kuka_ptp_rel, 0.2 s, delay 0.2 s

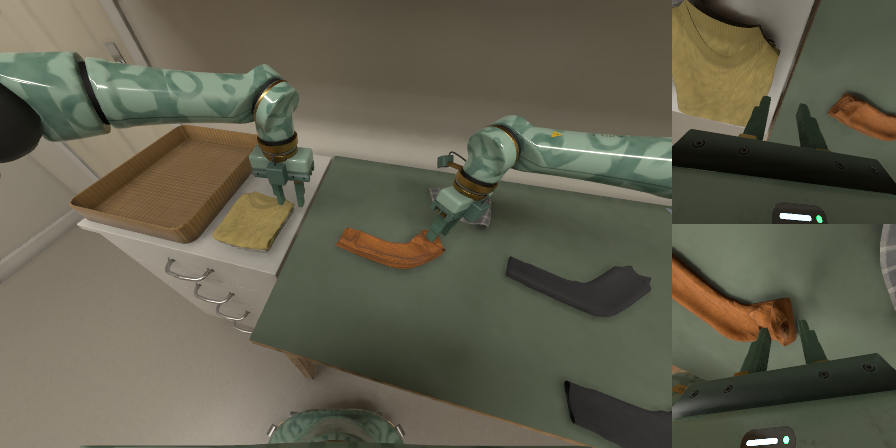R joints 109 50 -107 101 -104 88 -8, 507 -234 849, -9 15 -98, 49 -85 -18, 37. L joints 118 22 -110 85 -102 92 -157, 560 102 900, -1 -1 -100, -16 -99 1, 35. Torso joints 224. Base. Head 0 50. Camera 194 0 1253, 64 0 -77, 0 -100 0

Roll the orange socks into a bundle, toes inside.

R: PTP_REL {A1 -1.19, A2 -0.24, A3 -0.10, A4 -0.01, A5 -0.48, A6 -1.19, A7 0.76}
